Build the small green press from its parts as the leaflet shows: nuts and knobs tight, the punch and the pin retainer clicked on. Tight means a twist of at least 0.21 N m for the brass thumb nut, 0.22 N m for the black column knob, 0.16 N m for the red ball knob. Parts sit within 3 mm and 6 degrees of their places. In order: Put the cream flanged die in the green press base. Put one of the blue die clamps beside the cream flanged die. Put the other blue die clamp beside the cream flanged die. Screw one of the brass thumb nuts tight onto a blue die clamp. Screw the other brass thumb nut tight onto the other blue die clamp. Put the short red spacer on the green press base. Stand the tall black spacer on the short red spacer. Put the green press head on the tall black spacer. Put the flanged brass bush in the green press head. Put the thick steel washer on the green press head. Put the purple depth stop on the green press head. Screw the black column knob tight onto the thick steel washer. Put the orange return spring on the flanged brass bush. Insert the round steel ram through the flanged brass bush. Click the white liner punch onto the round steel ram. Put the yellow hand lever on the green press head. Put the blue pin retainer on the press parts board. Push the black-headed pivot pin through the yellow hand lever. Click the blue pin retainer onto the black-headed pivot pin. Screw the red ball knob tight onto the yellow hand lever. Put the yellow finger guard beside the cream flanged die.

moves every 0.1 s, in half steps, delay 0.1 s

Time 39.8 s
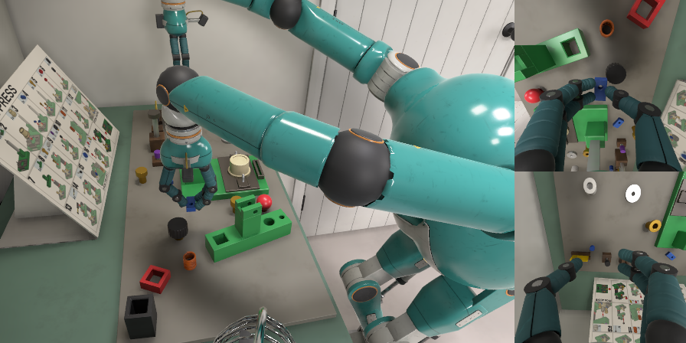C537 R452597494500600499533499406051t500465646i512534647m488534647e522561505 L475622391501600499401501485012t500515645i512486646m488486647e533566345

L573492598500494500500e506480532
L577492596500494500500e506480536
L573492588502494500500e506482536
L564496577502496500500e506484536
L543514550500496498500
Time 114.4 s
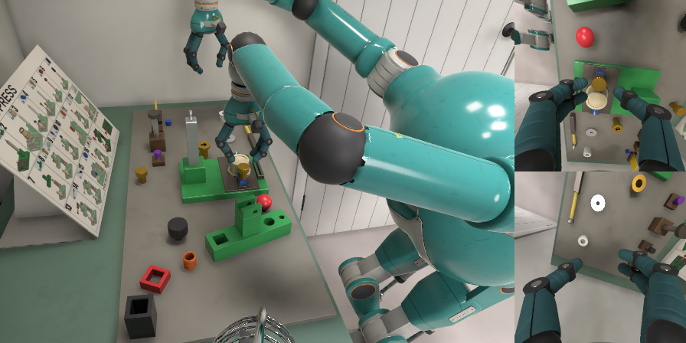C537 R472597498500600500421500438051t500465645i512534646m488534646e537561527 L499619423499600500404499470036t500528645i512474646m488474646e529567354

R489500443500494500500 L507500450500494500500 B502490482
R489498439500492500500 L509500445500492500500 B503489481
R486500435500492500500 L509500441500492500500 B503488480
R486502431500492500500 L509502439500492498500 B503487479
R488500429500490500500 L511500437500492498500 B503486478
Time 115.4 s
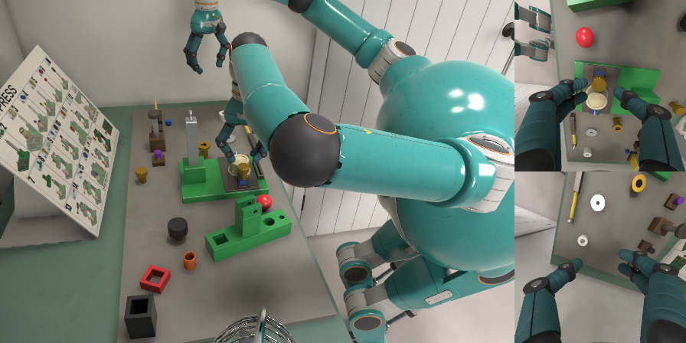C537 R472597498500600500422500438051t500465645i512534646m488534646e534558534 L498619423498600500404498471036t500528645i512474646m488474646e520566350

R486502423500492500500 L510500433500490500500 B503485476
R486500425500490500500 L510502433500492500500 B503486476
R488498425498490500500e473492449 L510500433498492500500e529494442 B503486477
R486500429500492500500e477492451 L509500437498492498500 B503487478
R486500433500492500500e477494451 L509500441500492498500 B503487479
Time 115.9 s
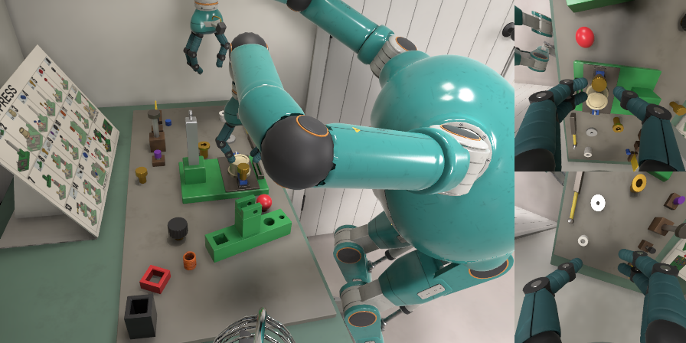C537 R472597498500600500421500438051t500465645i512534646m488534646e533558537 L498619423498600500404499471036t500528645i512474646m488474646e517566350

R489500437500492500500 L509500443500492500500 B503488479
R489500441500492500500 L509500447500492500500 B502489481
R489500445500492500500 L507500452500492500500 B502490483
R491500448500494500500 L508500456500494500500 B502491485
R492500456500496500500 L506500462498494500500 B502492486
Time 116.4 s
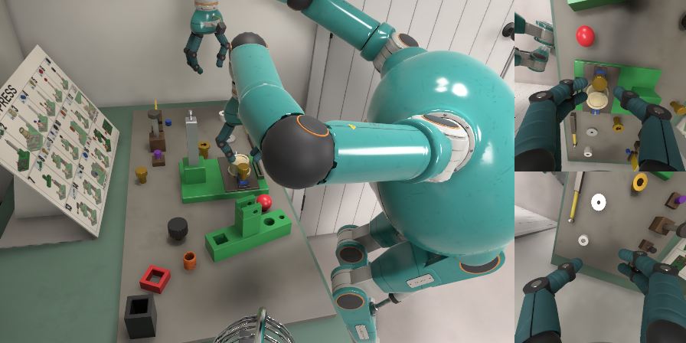C537 R472597499501600500421500438051t500465645i512534646m488534646e533557537 L498619424499600501404499471036t500528645i512474646m488474646e517566350

R492500462500496500500 L504500466 B502493488
R494500468500496502500 L504500472500496500500 B502494490
R495500474500496502500 L503500478 B501495492
R495500480 L501500484500498500500 B501496494
R497498488 L501500490 B500497496
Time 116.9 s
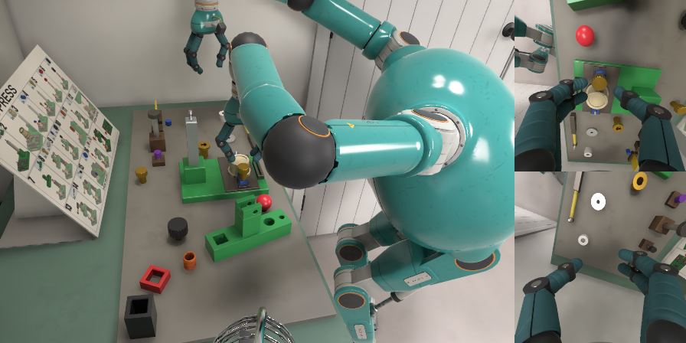C537 R472598499500600500421500439051t500465645i512534646m488534646e533557537 L498619424499600500404499471036t500528645i512474646m488474646e518567351

hold
hold
hold
hold
L500500500
hold
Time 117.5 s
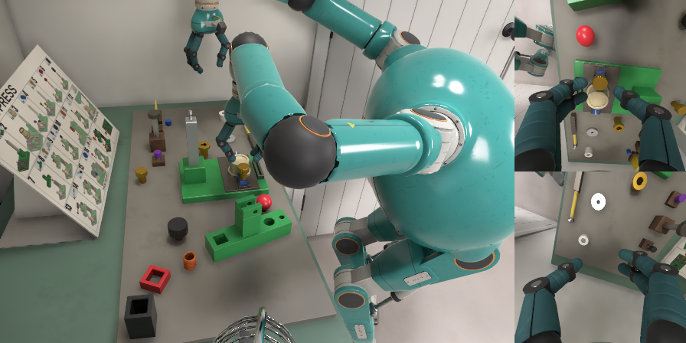C537 R472597499500600500421500439051t500465645i512534646m488534646e534557537 L498619424499600500404499471036t500528645i512474646m488474646e518567351

hold
L489500487500490500500t500504500i500496500m500496500
L478500469500478500500t500508500i500492500m500492500
L463500448500464500500t500507500
L452500433500452500500
L446500423500444500500
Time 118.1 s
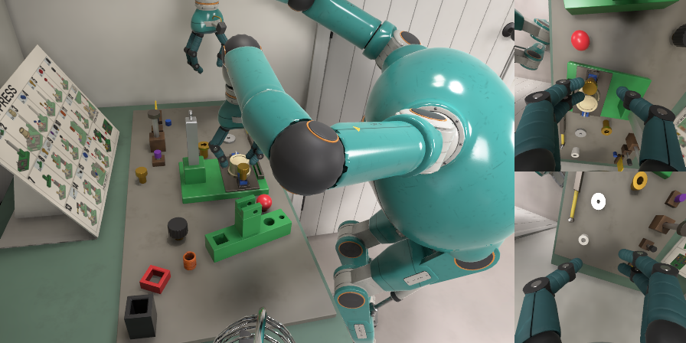C537 R472597499500600500421500439051t500465645i512534646m488534646e534557537 L494619418498600500410499457048t500533645i512468646m488468646e521567347

L442500421500440500500
L438500429500438500500
L437500441500438500500
L436500459498440500500e492498508
L435500478498440500500e479498521
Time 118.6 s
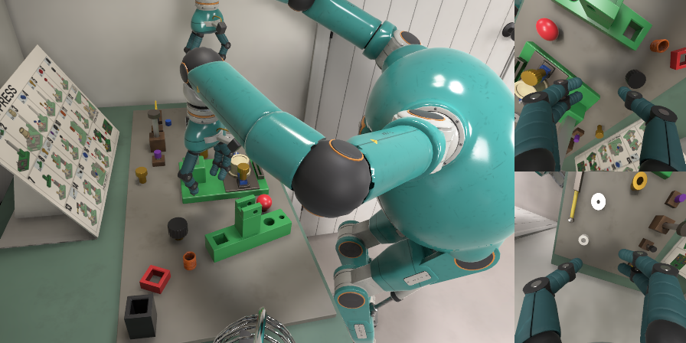C537 R472597499500600500421500439051t500465645i512534646m488534646e534557537 L478619399499600500446500416051t500535645i512466646m488466646e527569340

L432498504500440500500e466498536
L431502524500440500500
L429502550500440500500
L428500570500440500500
L426500584500440502500
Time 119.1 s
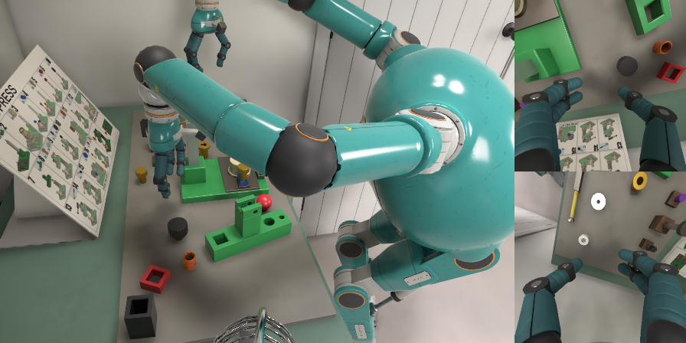C537 R472597499500600500421500439051t500465645i512534646m488534646e534557537 L460619401500600500499500400051t500535645i512466646m488466646e516569352

L425502590500440502500
L429502588500442502500
L436504580500448502500e464502616
L453512557500464502500e479504587
L474522533500478502500
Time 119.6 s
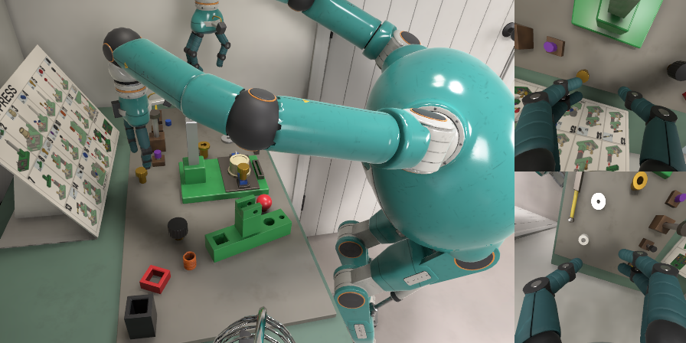C537 R472597499500600500421500439051t500465645i512534646m488534646e534558537 L441620423500600499550499414051t500535645i512466646m488466646e503571381

L489522513
L496522502
hold
L500502500
L500500500500500500500
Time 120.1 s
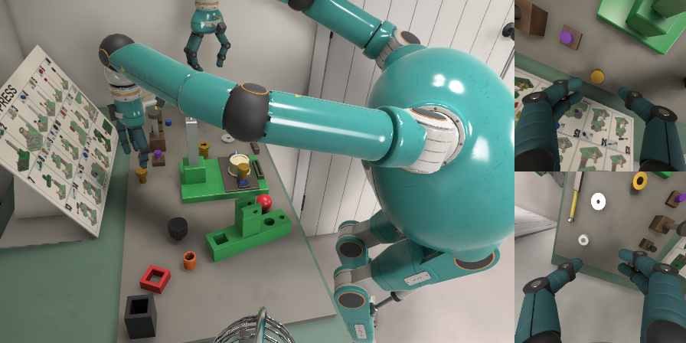C537 R472597499500600500421500439051t500465645i512534646m488534646e534557537 L438624428500600499559500419051t500535645i512466646m488466646e501573387

hold
hold
L500512508t500495500i500504500m500505500
L501524512
L501536510t500499500i500500501m500500501
L500540506t500494499i500505500m500505500
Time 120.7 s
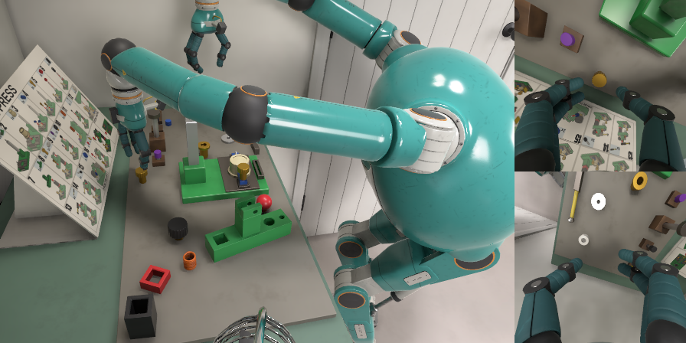C537 R472597499500600500421500439051t500465645i512534646m488534646e534557537 L438628429500600499559500419044t500531645i512469646m488470646e501575388

L500540502t500499500i500502500m500502500
L500534500t500494499i500505499m500505499
L500524498498500500500t500501501i500501500m500499500
L500514500i500499500m500499500
Li500499501
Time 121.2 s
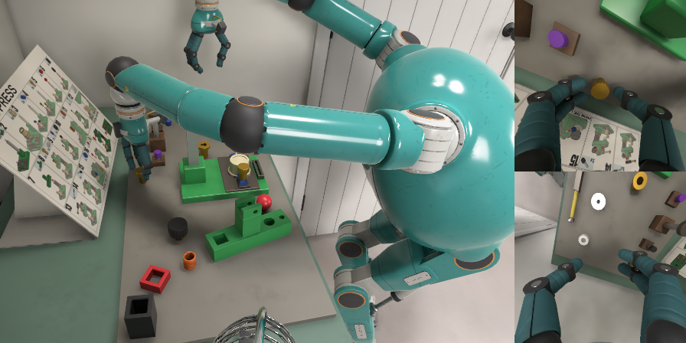C537 R472597499500600500421500439051t500465645i512534646m488534646e534557537 L438636429500600498558499419039t500528645i512472646m488472646e500579388

L500502500
Lt500501500
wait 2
Lt500494499i500506499m500505500
hold
Lt500495500i500506500
Lt500496500i500505500m500505500
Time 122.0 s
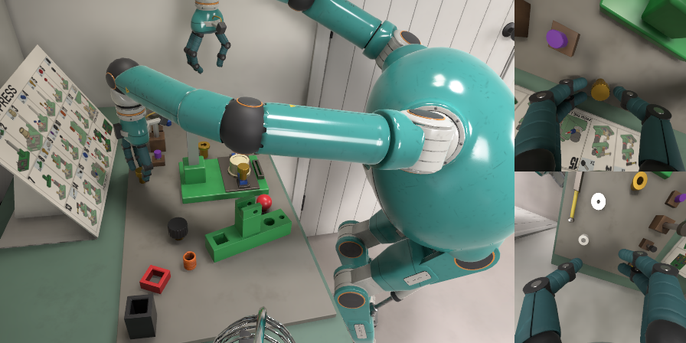C537 R472597499500600500421500439051t500465645i512534646m488534646e534557537 L438637430500600498559499419035t500526645i512475646m488474646e500580388

Lt500496500i500504500m500505500
Lt500495500i500505500
Lt500495500i500505500m500505500
Lt500496500i500505500m500504500
Lt500501500i500501500m500505500
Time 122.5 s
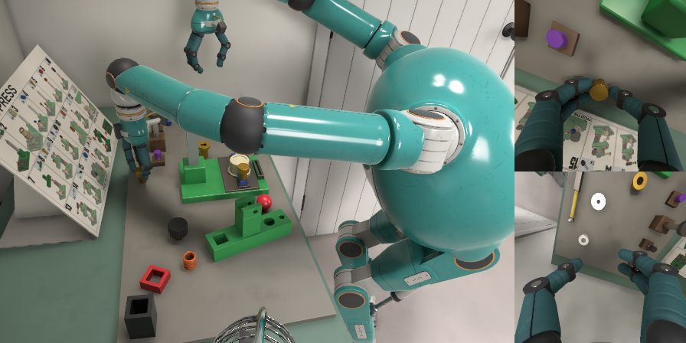C537 R472597499500600500421500439051t500465645i512534646m488534646e534557537 L438637429500600498559499419023t500520645i512481647m488480646e500580388

Lt500497499i500502499m500502499
Lt500490497i500507498m500506498
Lt500483493i500511496m500509496
L500490500t500487495i500509497m500507497
L500472500t500488495i500509497m500508497
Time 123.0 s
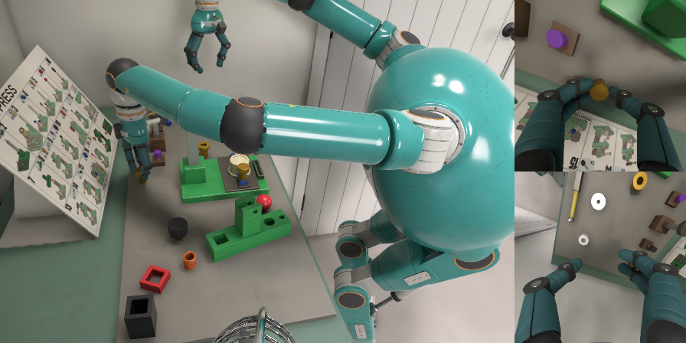C537 R472597499500600500421500439051t500465645i512534646m488534646e534557537 L438637429500600498559499419019t500519645i512483646m488482646e500580388

L500444500t500488496i500510497m500509497
L502416500500500502500e506456508
L506394506500498502500t500486495i500512496m500511497e509442516
L515386515500494502500t500484494i500513495m500512496
L532404538500484500500t500483493i500514495m500513496
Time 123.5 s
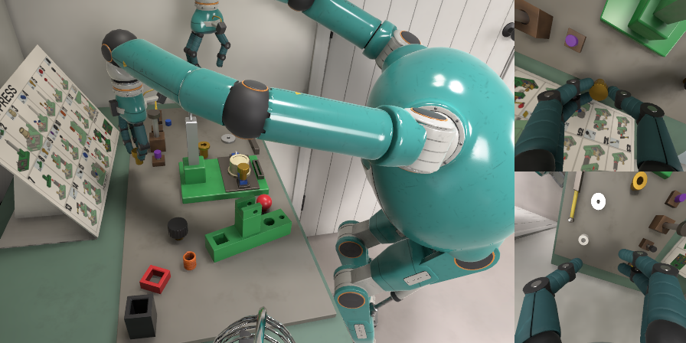C537 R472597499500600500421500439051t500465645i512534646m488534646e534557537 L438620430499600499559500419019t500518645i512483647m488482646e501571389

L556438563500472500500
L574474580500464498500
L583502586502460498500e504484504
L590518577502454498500
L603524558502450498500
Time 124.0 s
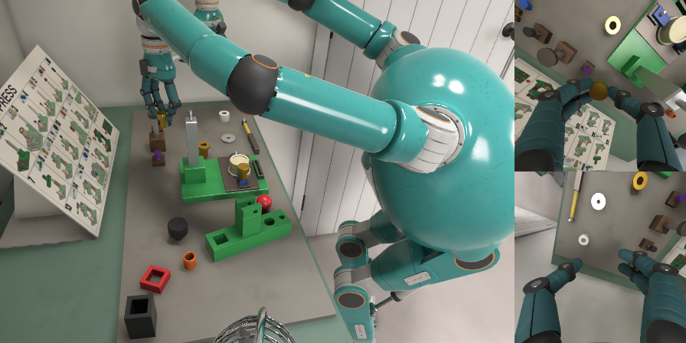C537 R472597499500600500421500439051t500465645i512534646m488534646e534557537 L453606447498600499578500437018t500518645i512483646m488482646e503563392

L612524530502448498500
L616526498502446498500
L613526476502448498500e516488435
L606526466502452498500e520486435
L581528472502464496500
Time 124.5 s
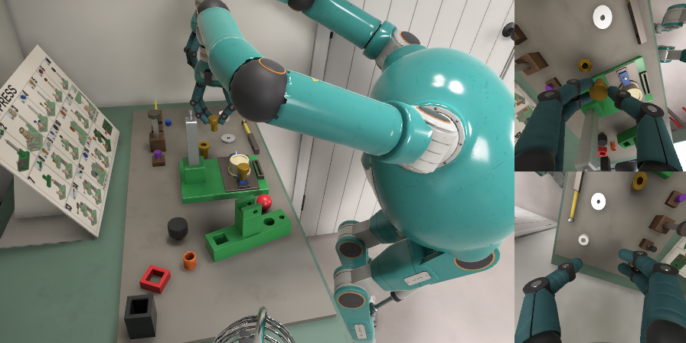C537 R472597499500600500421500439051t500465645i512534646m488534646e534557537 L482613452498600499598501479018t500518645i512483646m488482646e506561381

L545536484500478496500
L518536493
L504528498
L502514498
hold
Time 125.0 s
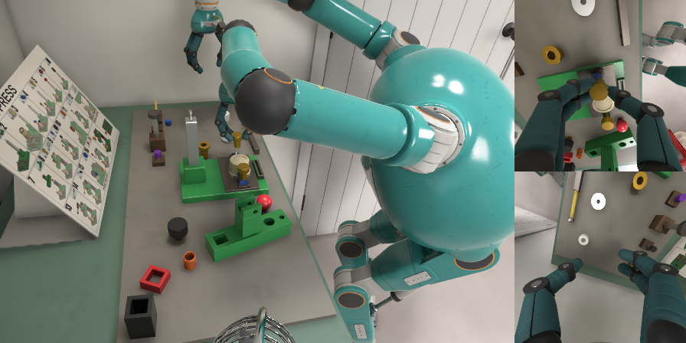C537 R472597499500600500421500439051t500465645i512534646m488534646e534557537 L494621449500600499600500497018t500518645i512483646m488482646e507562375

hold
L498500500
hold
hold
hold
L500500498500500504500
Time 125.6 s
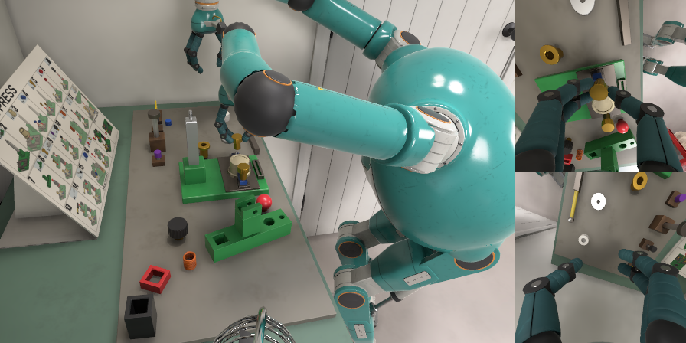C537 R472597499500600500421500439051t500465645i512534646m488534646e534557537 L494622448500600499600500497018t500518645i512483646m488482646e507562374

L498502496500500508500
L496502496500500508500
L498504498
L500504498
L502506500
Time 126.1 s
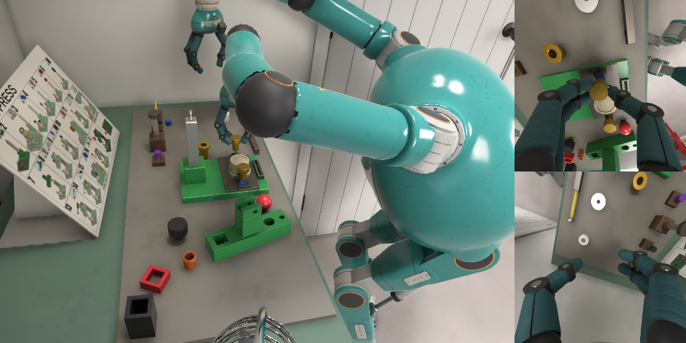C537 R472597499500600500421500439051t500465645i512534646m488534646e534557537 L493623448495600500600505497018t500518645i512483646m488482646e507562373

L500506500
L500506500
L500506500
hold
L500504500
